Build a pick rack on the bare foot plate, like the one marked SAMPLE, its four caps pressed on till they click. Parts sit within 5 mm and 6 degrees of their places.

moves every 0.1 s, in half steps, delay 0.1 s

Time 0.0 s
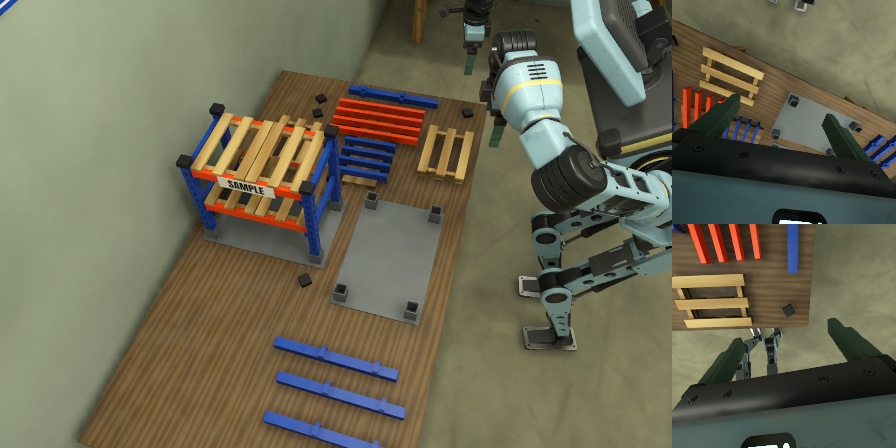C554 R582745566499600500511500599110e646676606 L580724476499600500489500401110e593684402

hold
R500494500 L502494501e487516503
R500478500e505474494 L502478501e470536510
R500462500e507458490 L502464501e467538517
R500458500e506454492 L500460500e471530521
R500468500e503458495 L500468500e478524521
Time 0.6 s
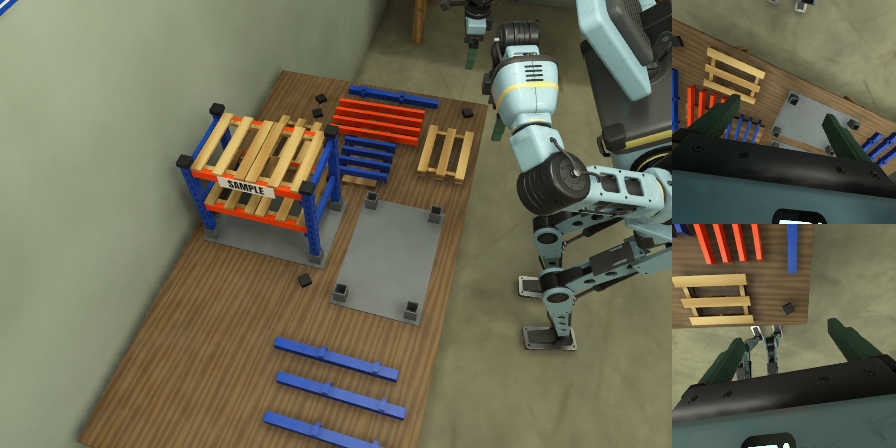C554 R582739566499600500511500599110e647671605 L581718476499600500489500401110e588689404

R500486500e497474496 L500486500e483528521
Le489526512
hold
hold
L500498500500502500500
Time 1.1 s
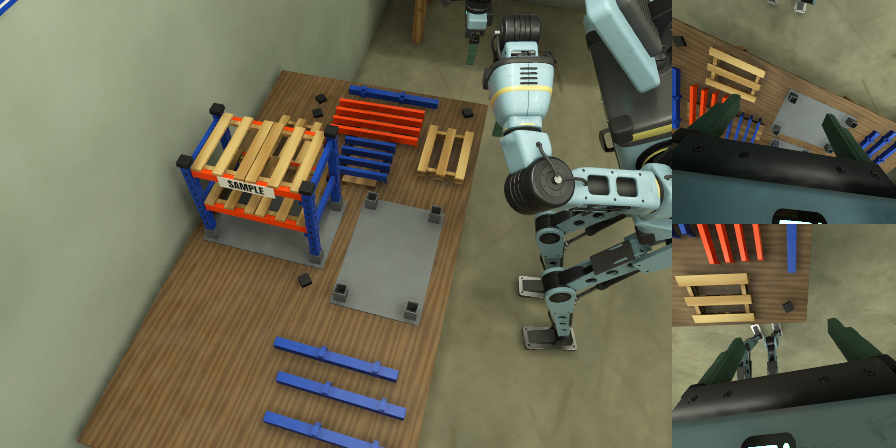C554 R582736566499600500511500599110e647666604 L580715476499600500489500401110e585695408

R500500500 L500500500
R499500502
R500498509499502502500
R499494520498506504500
R501490534498512504500e522500513
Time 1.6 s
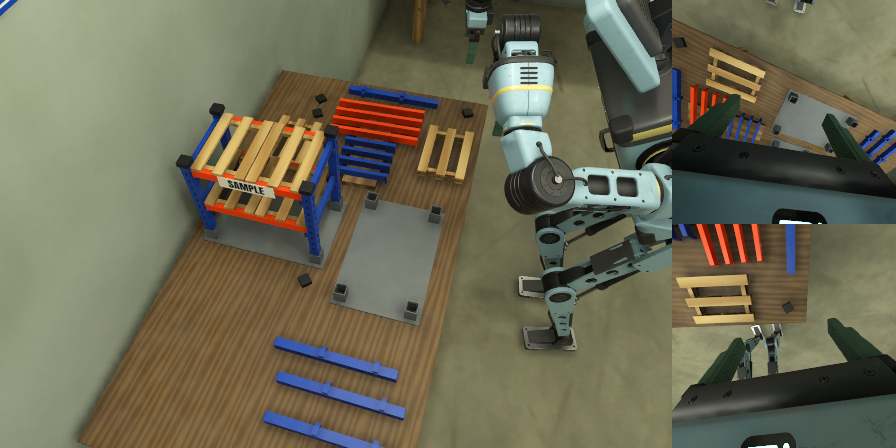C554 R582736568498600500513501599110e649666606 L580715476499600500489500401110e585695408

R501486547497516505500e533502519
R503484557496518509500e543510526
R506486568493522510500e550518530
R510486574491524509500e554522531
R514490579489526508500e556530535
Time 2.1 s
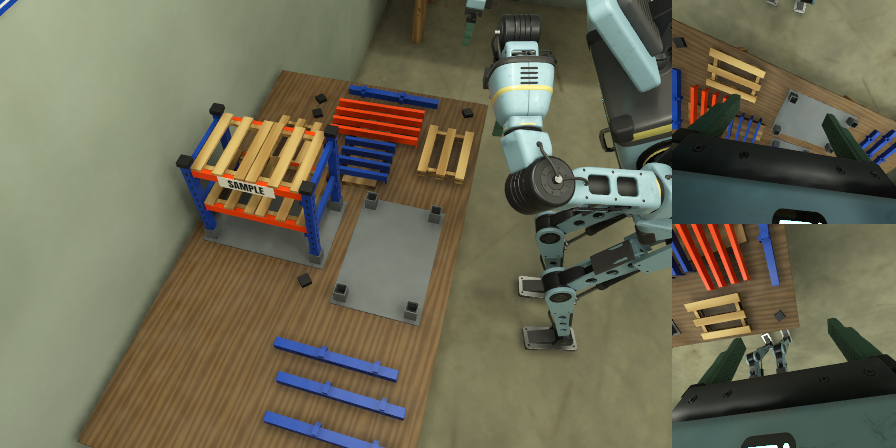C554 R583732585490599495532508594110e661670613 L580715476499600500489500401110e585695408

R518496581487528509500e560538537
R520506580484528510500e561548535
R522516576482528509500e556558535
R522526567480526508500e550568534
R518534554479522507500e543574531
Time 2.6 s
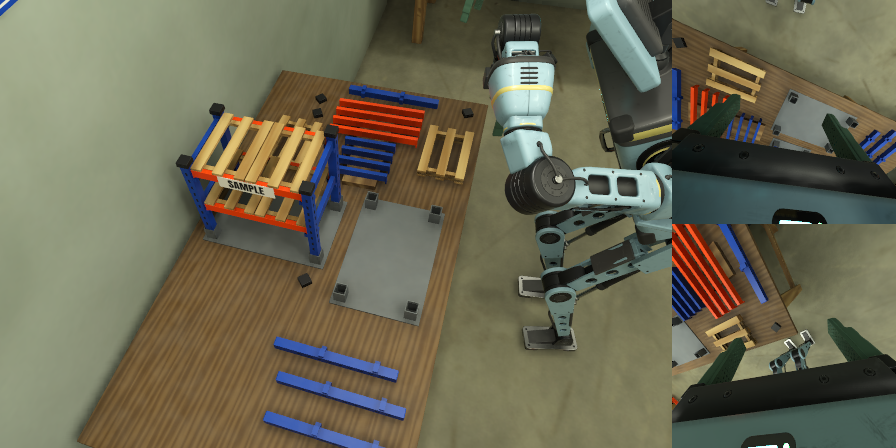C554 R589734606478596482553527580110e677685623 L580715476499600500489500401110e585695408

R513546540475520505500e531582527
R506552528474516503500e521582522
R498558513474512503500e507584517
R488560496476508504500e495586513
R480556481477504502500e487580509
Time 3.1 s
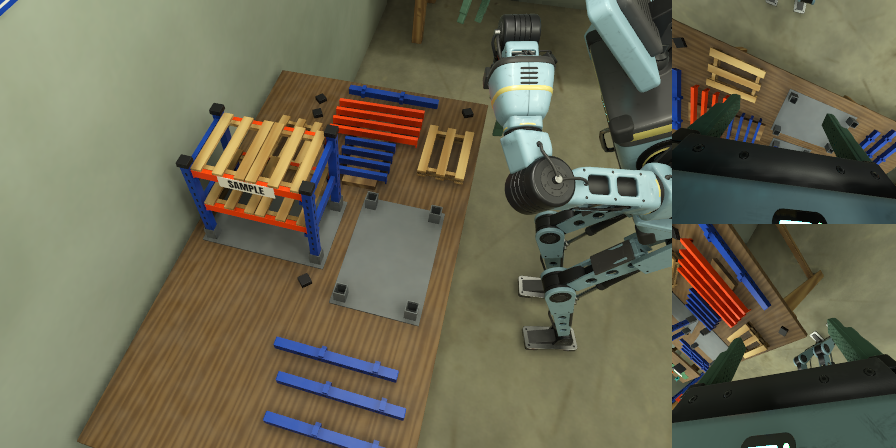C554 R590748612472589464562546564110e682704628 L580715476499600500489500401110e585695408

R475554470478500500500e475578505
R469550460480498499500e469572500
R463542452482496500500e460566495
R464536446484492501500e459556493
R466530447487492500500e455544491
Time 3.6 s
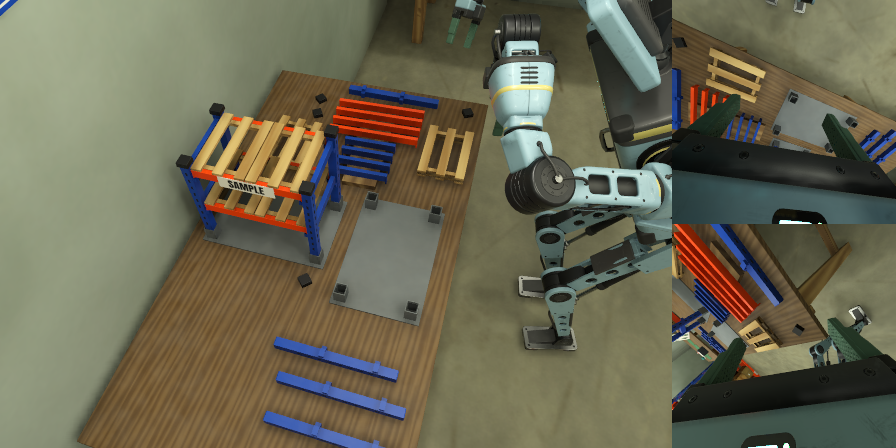C554 R581762600473579445560558555110e672728628 L580715476499600500489500401110e585695408

R468522448491492500500e458536490
R471516452493492501500e462528490
R476512459494492499500e467522490
R481510466496494500500e472514493
R487506473497496501500e480508495
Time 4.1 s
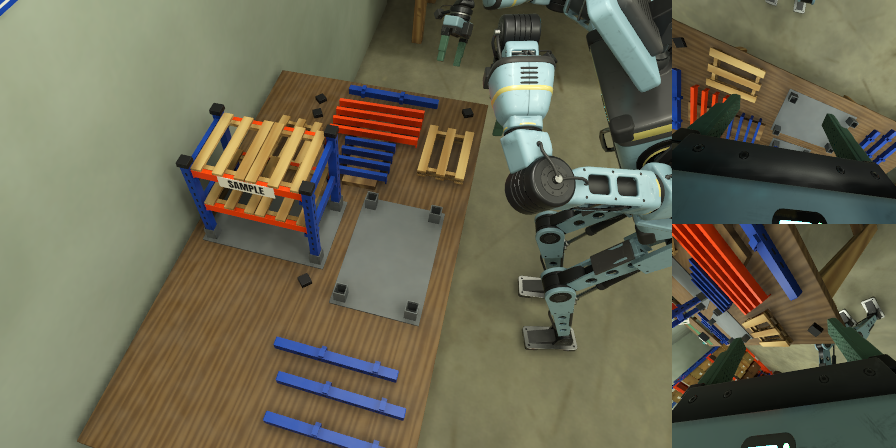C554 R573767588477575438556562555110e662735626 L580715476499600500489500401110e585695408

R493502483
R496500494500498500500
hold
hold
L500480491e505484494
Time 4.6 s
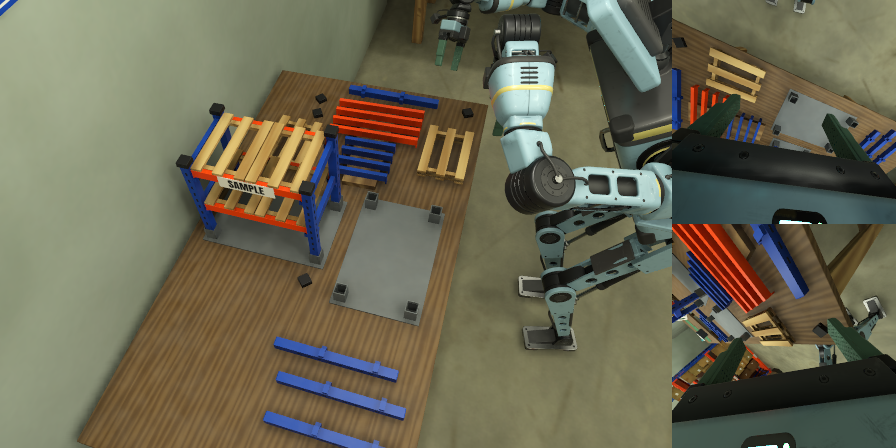C554 R572767586479575437555562556110e660736625 L580715476499600500489500401110e585695408

L502462479e514464480
L503460450e529448447
L507468420e543446414
L508476399e558450393
L509486388e564466391
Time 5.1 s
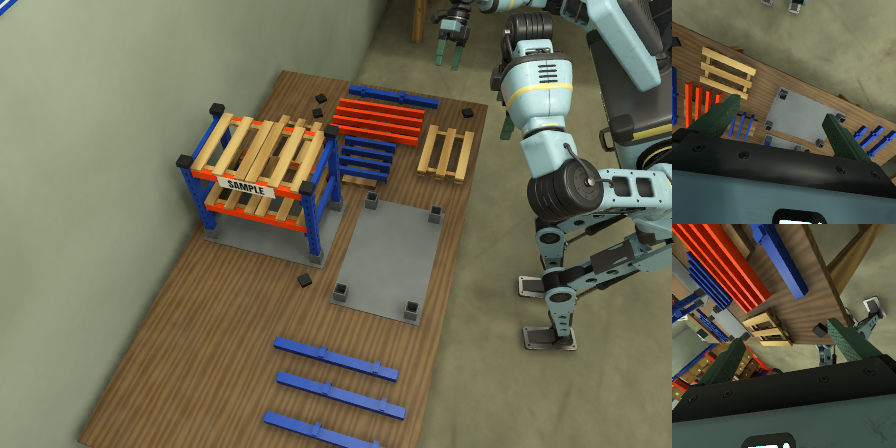C554 R572767586478575437555562556110e660736625 L582707459499600500488500401110e594683390

L510490386e557496401
L509490388e549518411
L508492387e548526419
L508496390e557520423
L509508406e558516433
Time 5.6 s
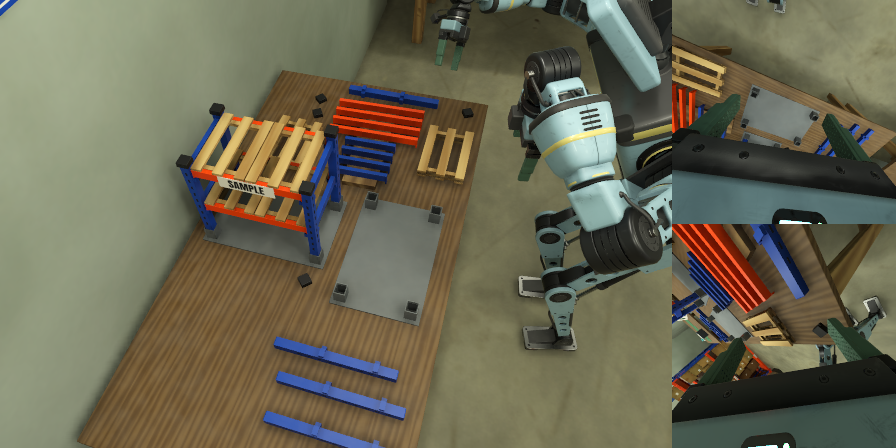C554 R572767586478575437555562556110e660736625 L584705428499600500488500401110e610686365

L508518426499500497500e549520446
L503526454e531520466
L499530479
L501520494
hold
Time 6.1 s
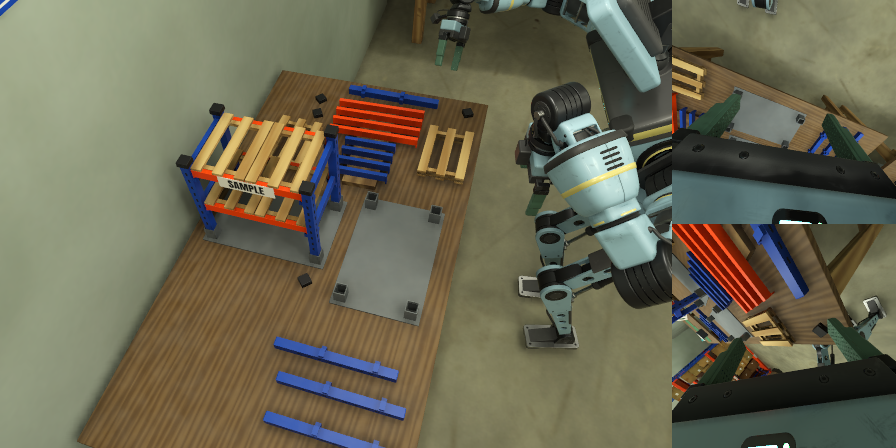C554 R572767586478575437555562556110e660736625 L586711417500600500488500401110e617690357

hold
hold
B502502503
B507508511
B513517521
B518525530
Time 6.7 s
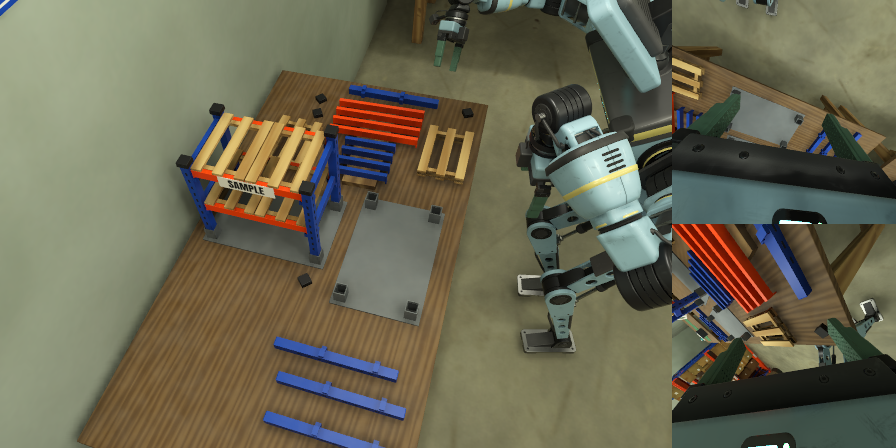C554 R568767582480575437554563557110e653736621 L586711413500600499491499400110e618690351

B520528535
L497502496 B520528535
B518524530
B513517521
B506508510
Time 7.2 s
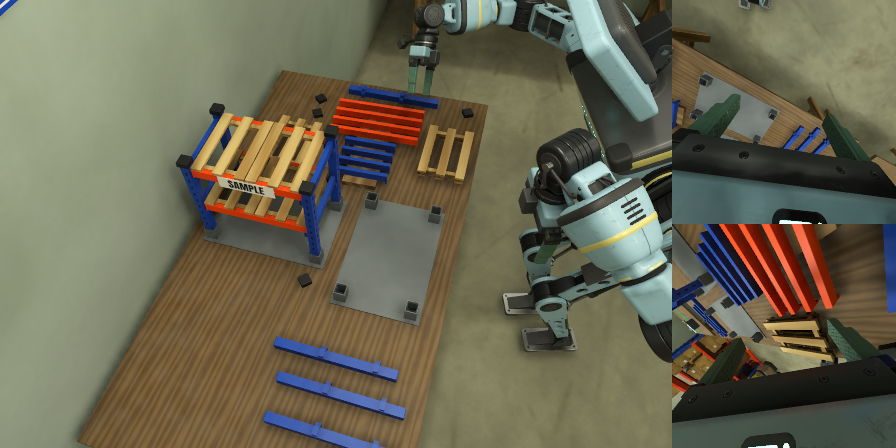C554 R545767552488575435547562563110e625736603 L582711387500600500503500400110e623690331

hold
hold
hold
hold
hold
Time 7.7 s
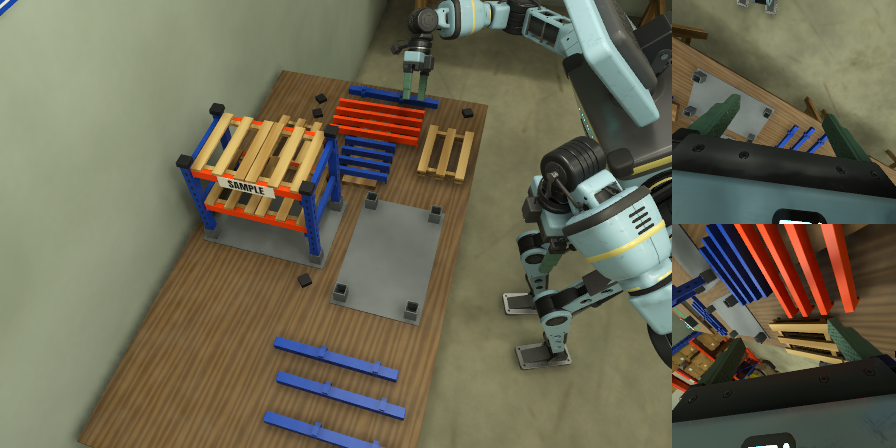C554 R544767551488575435546562563110e625736603 L583711386500600500504500400110e623690331

hold
hold
R494488526508496497460
R485478553516492495460
R480488571523490489460
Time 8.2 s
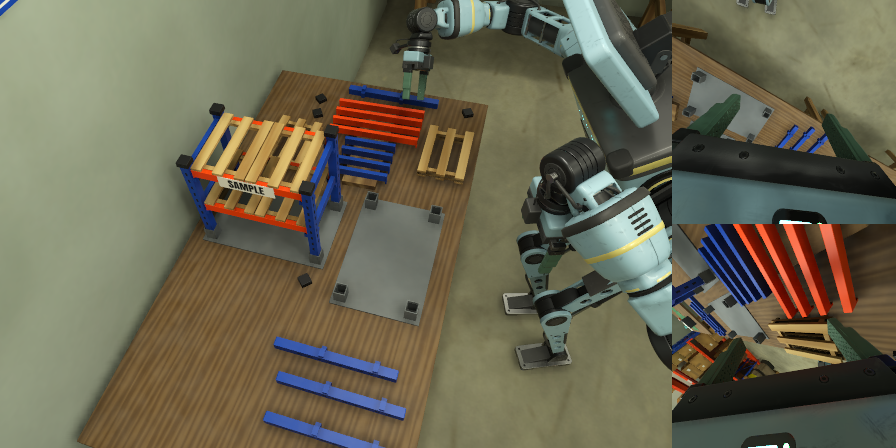C554 R543766553490577437546560565103e624736602 L583711385500600500504500400110e623690331

R478512583532486485460
R473548589538480479472
R470576590542478474500
R475576577539478475500
R478562565534480477500
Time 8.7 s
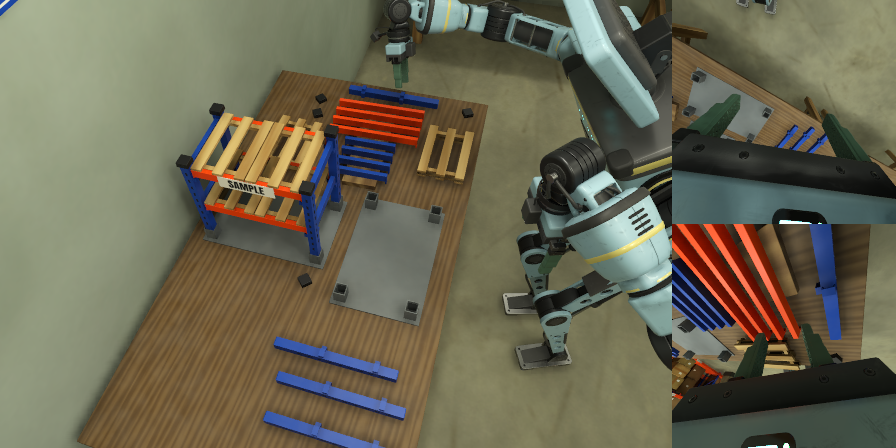C554 R536775577514593466540526588046e602735589 L583711385500600500504500400110e623690331

R481552555531482478500
R487544538527484482500
R493532523519490489500
R496518512509496496500
R498506504503498499500
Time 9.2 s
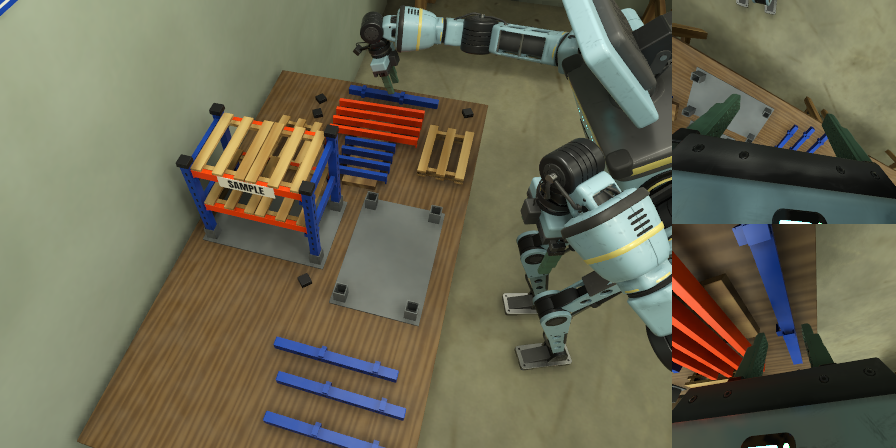C554 R532787588532594489531500595046e589733576 L583711385500600500504500400110e623690331

R500500500
hold
hold
R497524501
R495544502
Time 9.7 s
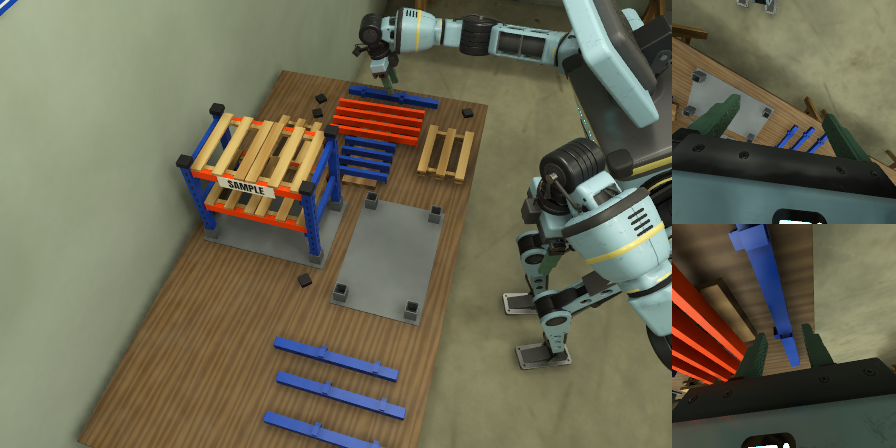C554 R532787588533594490530500595046e589733576 L583711385500600500504500400110e623690331

R496548500
R498538499
R500524500
hold
hold
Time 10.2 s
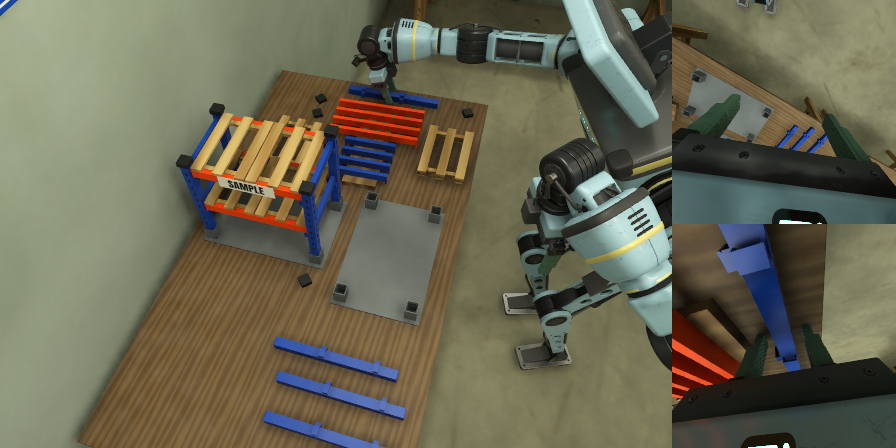C554 R531797588533594490530500595046e586736571 L583711385500600500504500400110e623690331

R500500500499500502460
R500500500499500502460
R499500502500500500460
R500498500500500500469
hold
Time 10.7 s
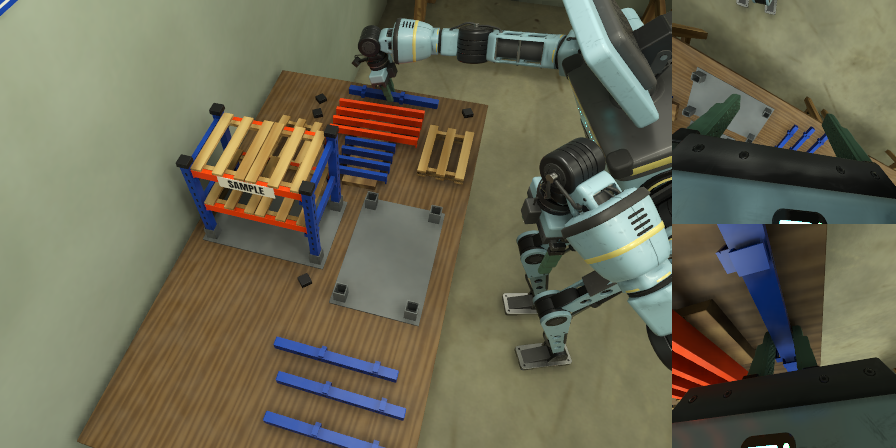C554 R531797588532594489530500595022e587737571 L583711385500600500504500400110e623690331

hold
hold
hold
hold
R500482500
R500464500
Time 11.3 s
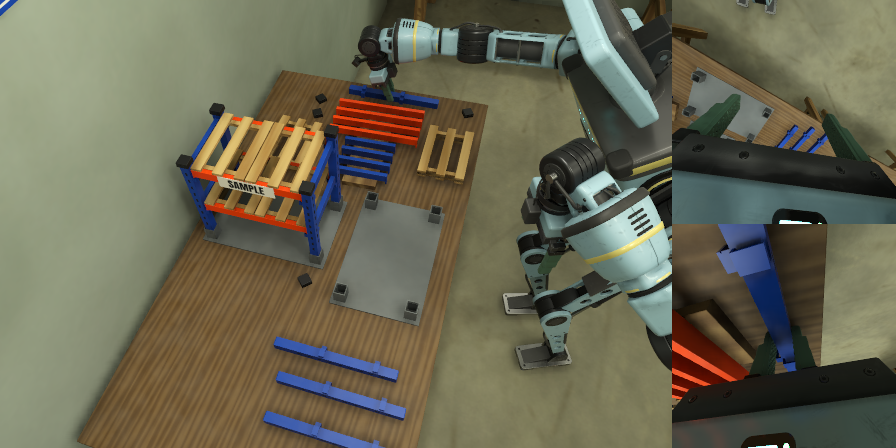C554 R531796588532594489530500595021e587736572 L583711385500600500504500400110e623690331

R500450500
R500444500
R500454500
R500468500
R500484500
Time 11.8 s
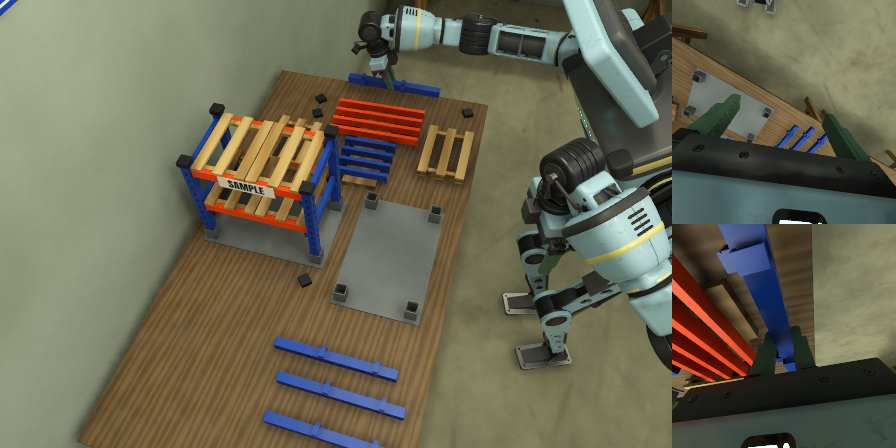C554 R531784588532594489530501595021e589732576 L583711385500600500504500400110e623690331

hold
hold
hold
R496476494504500511500e522496531
R493452483507500521500e544492556
R492442462509500527500
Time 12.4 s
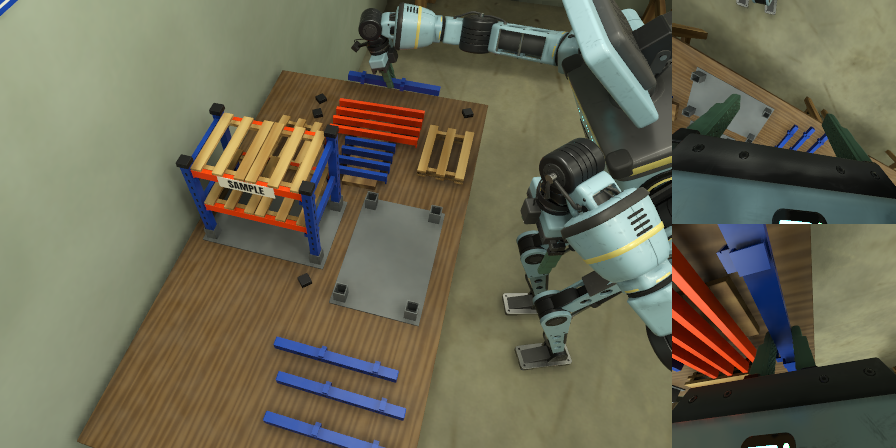C554 R530780587527596492530500595021e594731582 L582711385500600500504500400110e623690331

R487442442508500529500
R482442424509500531500
R480444407510500534500
R481448396511500532500
R480452389511500532500
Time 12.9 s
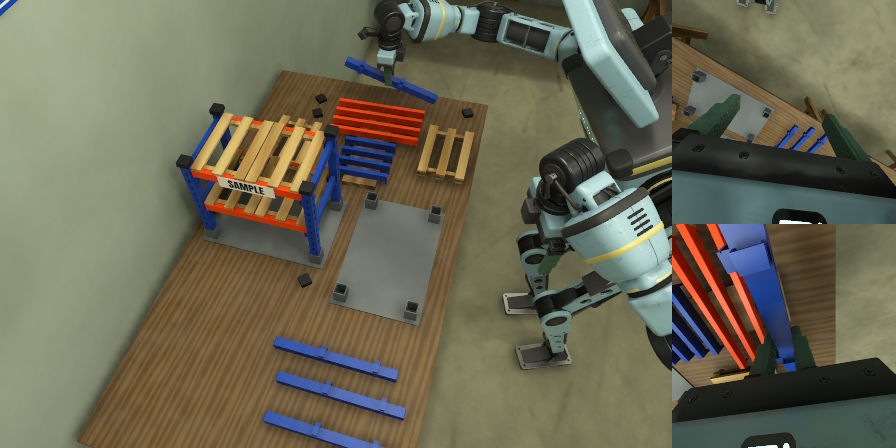C554 R526765568497600501530500595021e599731587 L583711385500600500504500400110e623690331

R479456386511500532500e477496479
R479460386509500531500
R478462388509500531500
R478462388511500532500
R476460387512500535500
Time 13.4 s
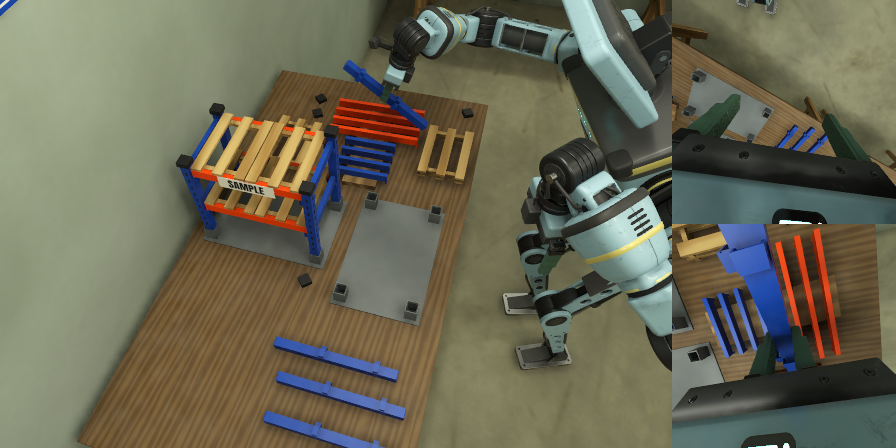C554 R520753537467594512531499595021e590731578 L583711385500600500504500400110e623691331

R476456387512498539500
R476456387514498543500e457488434
R475458389514500547500e458486427
R475462385515500550500e461494418
R475472385516500553500e464498410
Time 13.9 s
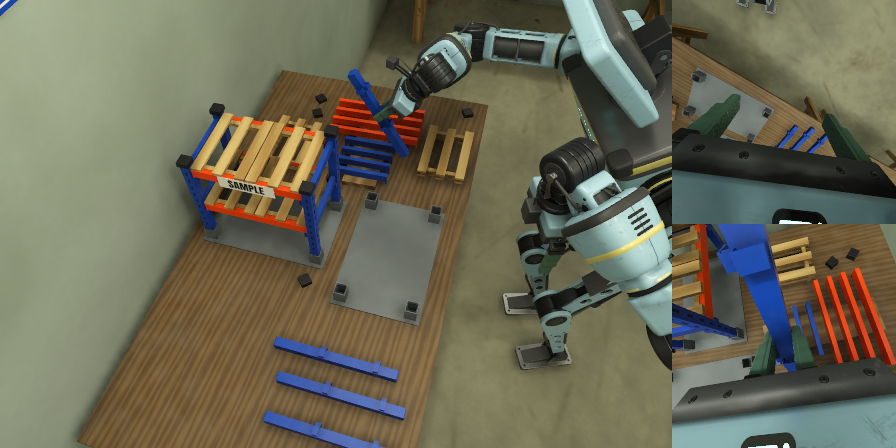C554 R514743509436573522531500595021e580729562 L583711385500600500504500400110e623690331

R477486390517500551500e472500414
R483512400513498545500e480514416
R491526424509498531500
R496534460505500516500
R498528486503500508500
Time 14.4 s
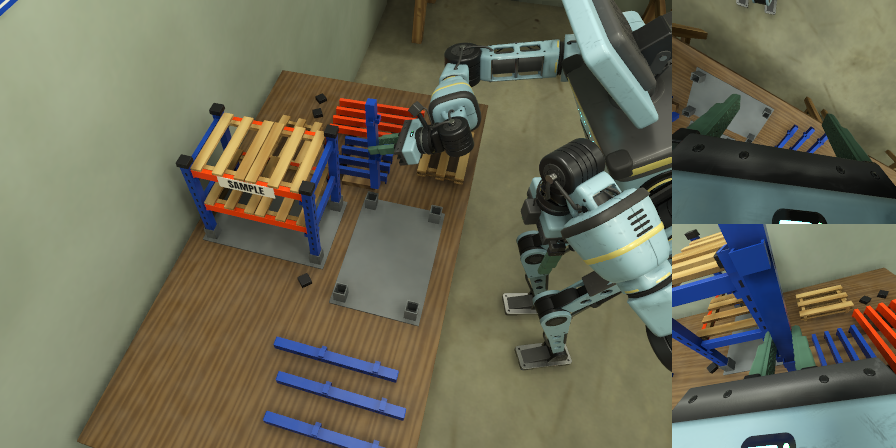C554 R509743480411536529531500595021e573733538 L583711385500600500504500400110e623691331

R499514497
hold
hold
R500504500
R500510500
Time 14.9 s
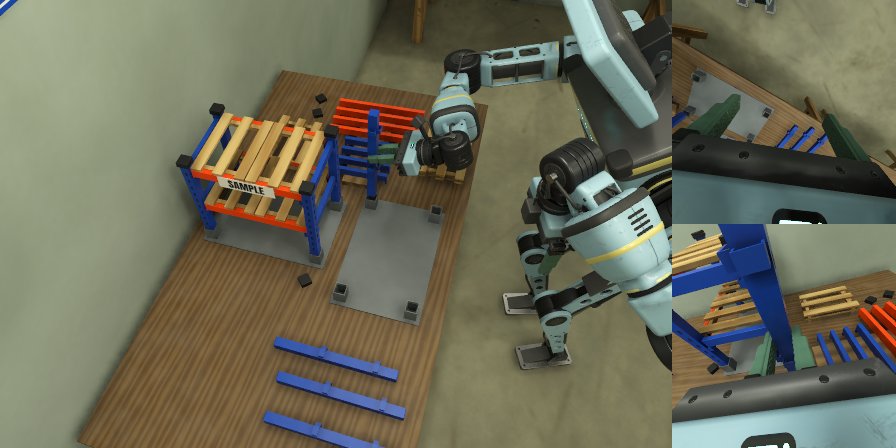C554 R509746479410534529531501595021e573734538 L583711385500600500504500400110e623691331

R500514500500498500500
R500516500
R500522500
R500528500
R500532500e503510499
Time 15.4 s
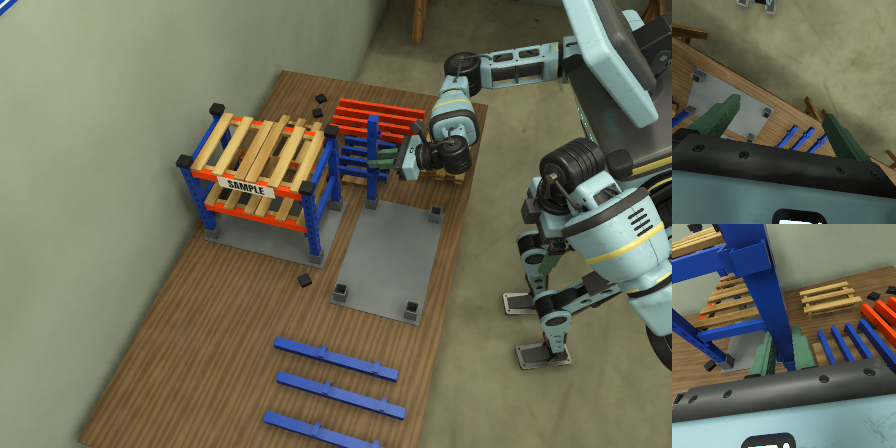C554 R509752479410534528530501595021e574738538 L583711385500600500504500400110e623691331

R500532500
R500528500
R500522500
R500512500
hold
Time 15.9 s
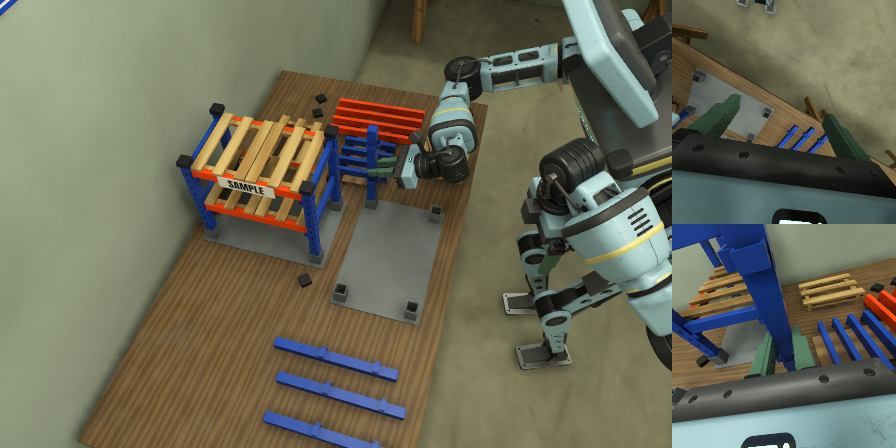C554 R508759479410534528530501595021e575740538 L583711385500600500504500400110e623690331

hold
R500500500500500500533
hold
hold
hold
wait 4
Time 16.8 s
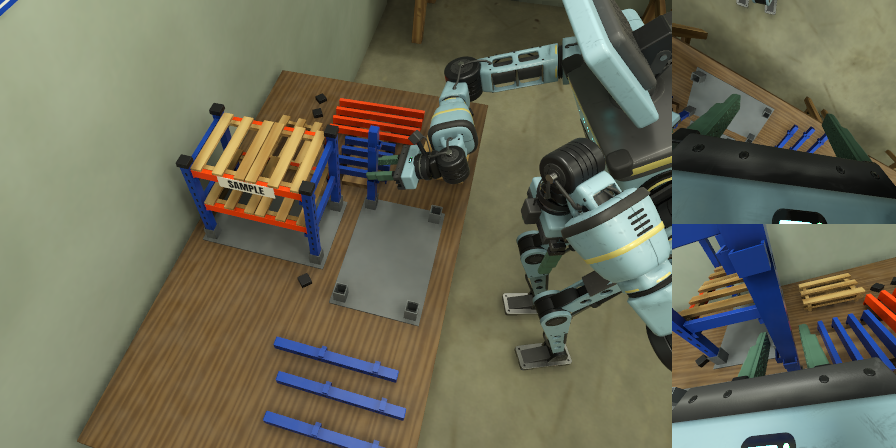C554 R508759478410534528530500595054e575740538 L583711385500600500504500400110e623690331

hold
hold
hold
hold
hold
R503476499 L493504501503506513460
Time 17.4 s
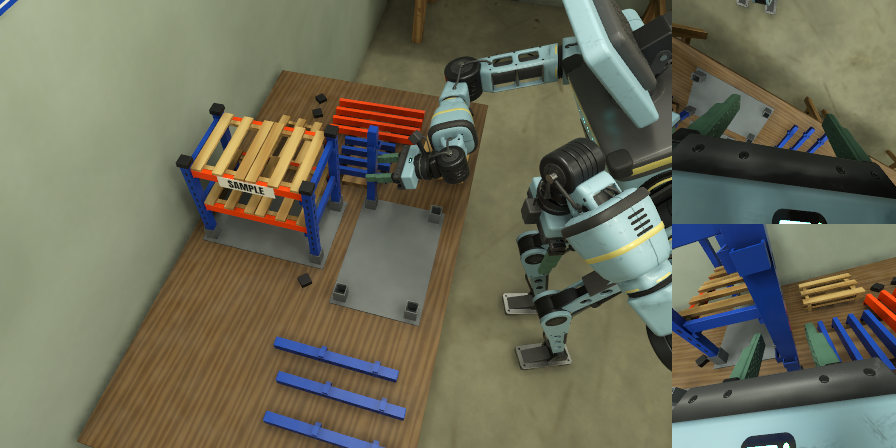C554 R508759478410534528530500595054e575740538 L583711385500600500504500400110e623690331

R505448498 L480510499508510524460
R505432498e491464500 L462528492510512530460
R505430498e491458500 L437548486507512530460
R504426500e492460498 L416564480505510525470
R504424500499500497500e492458498 L403572474504506520500
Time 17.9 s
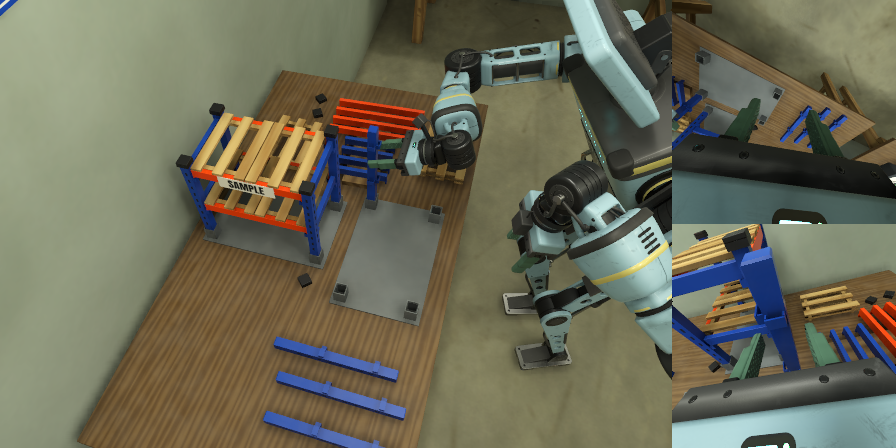C554 R510741478410534528530501595054e573731538 L569721383476597507493506400047e628698326

R505410498497500492500 L400574467504504515500
R510398503496498487500 L399572465503504513500
R517410520492498480500 L395570463503504513500
R527434545489496472500e503462533 L394566467503504513500e472518511
R541462574488496470500e513460572 L391564467501504512500e465514516
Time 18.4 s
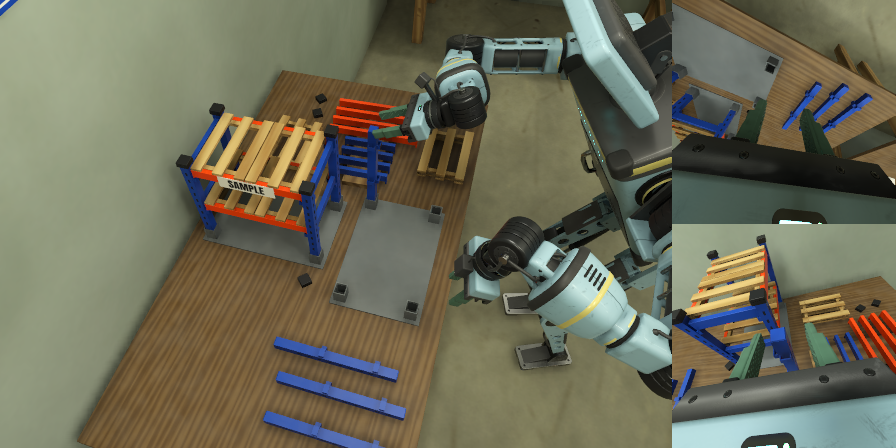C554 R515718483416549524528501596054e572719541 L541740373465593511487507401046e623706327

R555484595488496470500e527448606 L390560469500504513500e455520522
R563504606490496470500e544444625 L387562475502504514500e450524528
R566518605490496470500e561446627 L388560477501506516500e445524533
R568530606490498470500e576454625 L387562479501506516500e442528540
R566540605488498470500e581482615 L389566484502506519500e442536545
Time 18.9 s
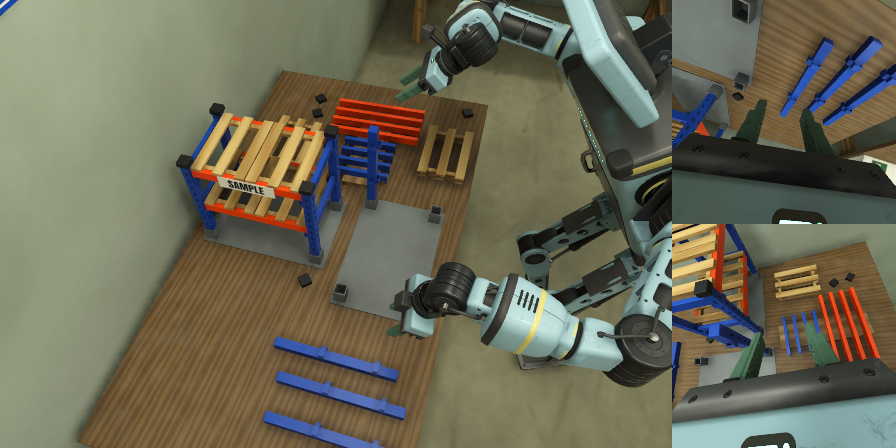C554 R532719510432572515525504597054e586705573 L510757366455588515481506402046e608713335

R563550601488496470500e578516602 L394572487503506521500e447544547
R561560596488496470500 L403580489501508525500
R553572581490498470500 L420588493500508527500
R543578562493498474500 L442592495501508530500
R525566535495498484500 L466572496501506525500
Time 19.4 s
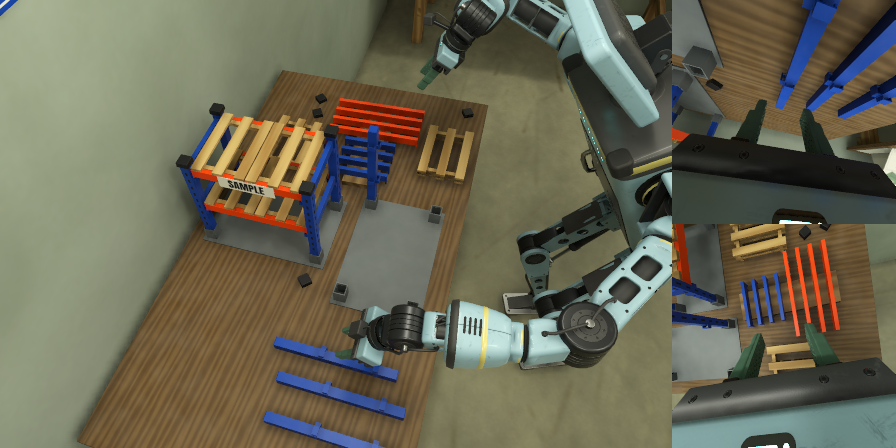C554 R547736534454588505523507597054e607713595 L487779364438576520472502404046e597728347

R512548517496498491500 L485550499500504518500
R504526506498500495500 L495524502
R502508501 L499510502501500503500
hold
hold
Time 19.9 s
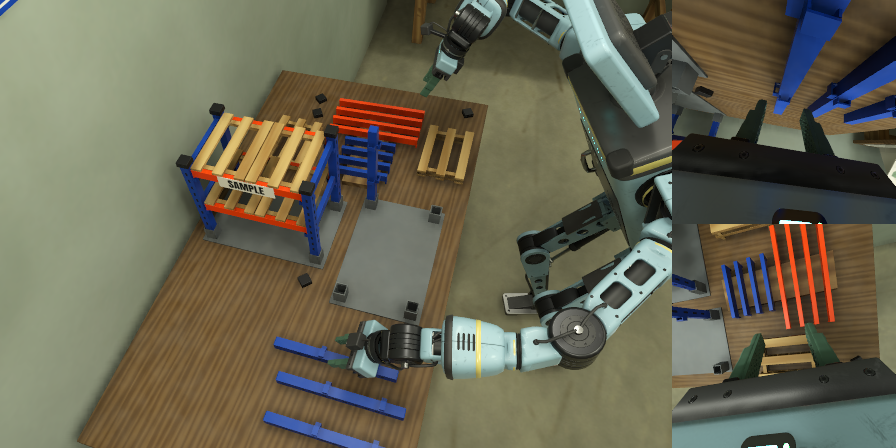C554 R549743536458591503523508597054e610715598 L485786364432570521470500405046e598734348

R500500500 L504524497
L506546496499500497500
L505552498e497516510
Re502492501 L502540501
L500522500
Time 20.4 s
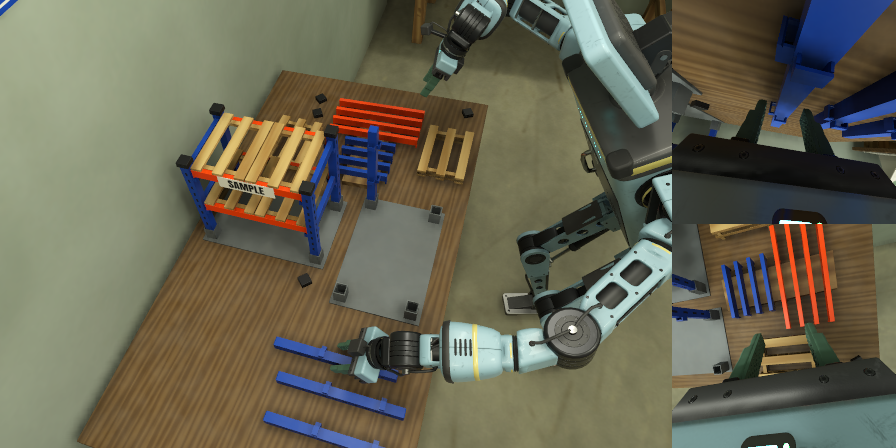C554 R549743536458591503523507597054e610715598 L486796363433571521470500405046e597737350

L500506500
hold
L500500500500500500460
L500500500500500500460
L500500500500500500460
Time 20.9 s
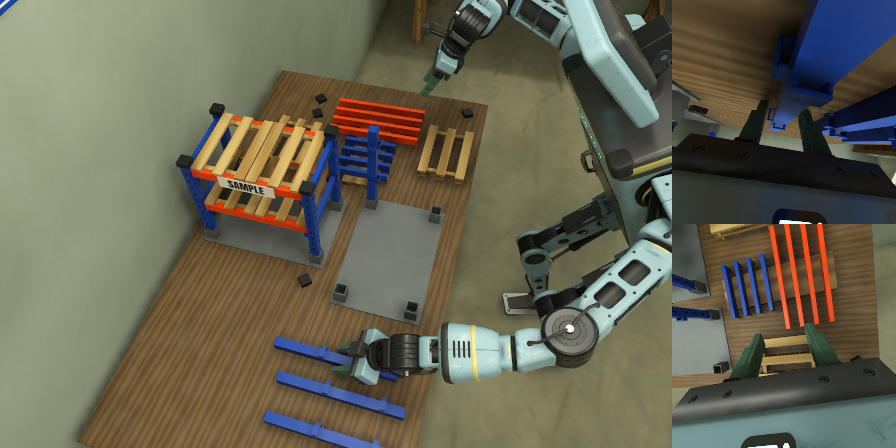C554 R549743536458591503523507597054e610714598 L486797363433571521470500405027e597738350

L500500500500500500473
hold
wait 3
L500484500
L500464500
L498448499
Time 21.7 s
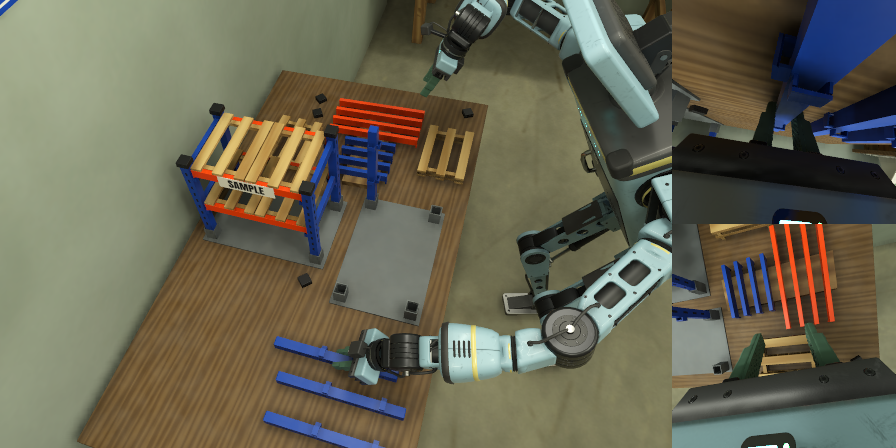C554 R549743536458591503523507597054e610714598 L486795363433571521470500405021e598736349

L500444500
L502452501
L501468498
L500486500
hold
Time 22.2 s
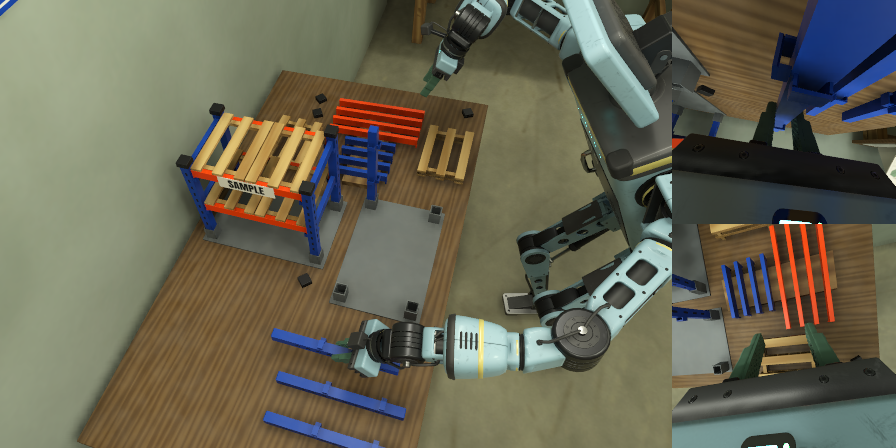C554 R549743536458591503523507597054e610714598 L486783363433571521470500405021e599731346

hold
L500498500
L501494503
L506472510504498497500
L514450521511494492500
L530434547524488483500
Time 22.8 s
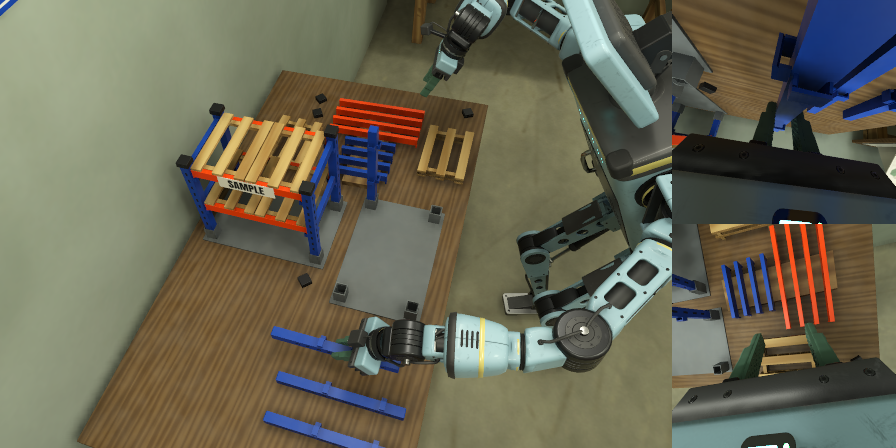C554 R549743536458591503523507597054e610714598 L487780364434572522471502404021e599728345

L548434573536482473500e509460482
L559440588541478467500e507462486
L564448595541476463500e504468491
L566454600541476458500e498474499
L567456603538474456500e496476504
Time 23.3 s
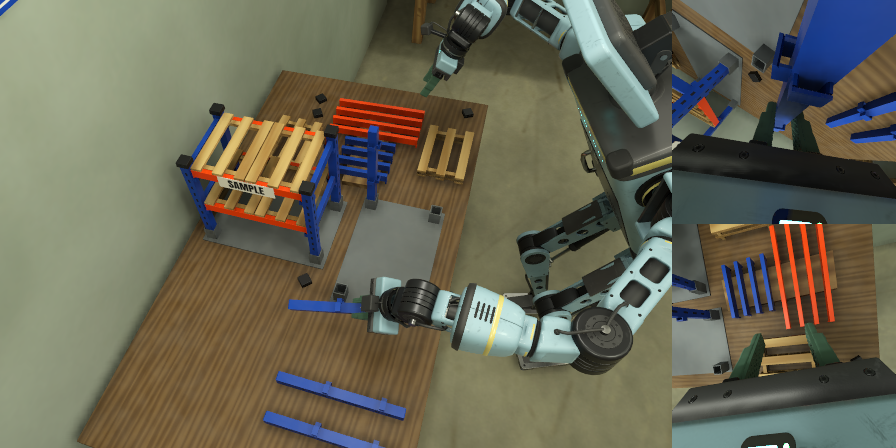C554 R549743536458591503523507597054e610715598 L502764386450579536497540408021e601719341

L569454604536474455500e488476510
L570452605534474454500e487478512
L570452605530474454500e486478515
L570452605525476454500e483474521
L570456605523476454500
